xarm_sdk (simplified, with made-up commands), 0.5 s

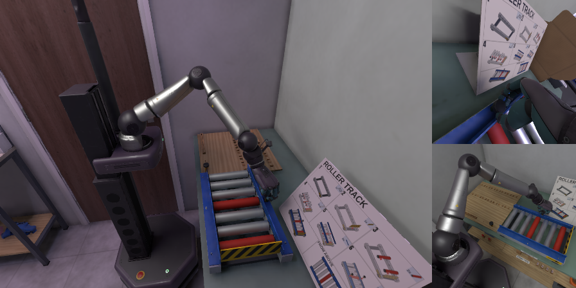R 592 -274 109, 0 1 -100, 51 -86 -1, 22, tips 13 26 124, 24 65 125, 5 60 124, -10 43 56, -22 42 51. Base. Camera 325 -833 745, 9 83 -55, 99 -13 -3
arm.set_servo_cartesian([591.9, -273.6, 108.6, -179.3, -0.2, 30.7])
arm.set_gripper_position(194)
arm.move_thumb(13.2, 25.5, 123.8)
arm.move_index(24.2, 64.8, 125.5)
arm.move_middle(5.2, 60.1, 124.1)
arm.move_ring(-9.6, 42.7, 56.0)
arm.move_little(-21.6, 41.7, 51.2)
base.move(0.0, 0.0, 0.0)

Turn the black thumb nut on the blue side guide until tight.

arm.set_servo_cartesian([595.6, -268.5, 109.1, -180.1, -0.3, -28.1])
arm.set_gripper_position(65)
arm.move_thumb(21.4, 49.5, 116.3)
arm.move_index(21.1, 47.7, 120.4)
arm.move_middle(5.3, 52.7, 121.1)
arm.move_ring(-9.8, 42.3, 56.0)
arm.move_little(-21.0, 40.9, 51.8)
base.move(0.0, -0.1, 0.0)
